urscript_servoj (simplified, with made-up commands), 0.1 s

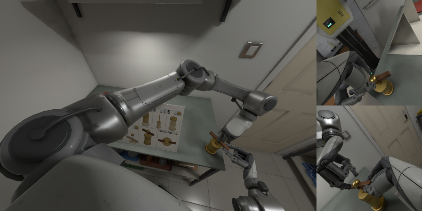R joints -16 24 -24 127 11 -24 86, 493 -151 132, 40 88 -26, 91 -42 0, 5, tips 16 33 134, 18 60 136, 7 49 67, -11 46 60. L joints 91 6 -99 50 -52 98 36, 512 -104 170, 0 0 -100, 94 -34 0, 19, tips 14 -26 134, 16 -75 136, 7 -48 81, -11 -43 71. Torso joints 846. Base. Head 32 47. Camera 123 40 684, 58 36 -73, 53 -85 0
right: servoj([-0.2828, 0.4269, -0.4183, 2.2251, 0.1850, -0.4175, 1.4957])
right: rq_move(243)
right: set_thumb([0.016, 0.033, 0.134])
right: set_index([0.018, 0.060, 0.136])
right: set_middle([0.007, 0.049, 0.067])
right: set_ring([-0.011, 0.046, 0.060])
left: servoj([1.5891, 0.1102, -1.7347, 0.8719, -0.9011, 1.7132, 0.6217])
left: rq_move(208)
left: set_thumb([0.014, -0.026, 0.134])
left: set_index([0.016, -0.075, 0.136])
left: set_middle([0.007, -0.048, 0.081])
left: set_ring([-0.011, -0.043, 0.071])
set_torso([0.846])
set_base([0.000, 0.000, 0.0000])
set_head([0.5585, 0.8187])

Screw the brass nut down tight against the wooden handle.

right: servoj([-0.2833, 0.4297, -0.4184, 2.2250, 0.1869, -0.4141, 1.4952])
right: rq_move(255)
right: set_thumb([0.017, 0.051, 0.129])
right: set_index([0.020, 0.045, 0.130])
right: set_middle([0.007, 0.049, 0.068])
left: servoj([1.5789, 0.1021, -1.7404, 0.8618, -0.9066, 1.7065, 0.6155])
left: set_thumb([0.015, -0.026, 0.134])
left: set_index([0.016, -0.076, 0.136])
set_base([0.000, 0.000, -0.0004])
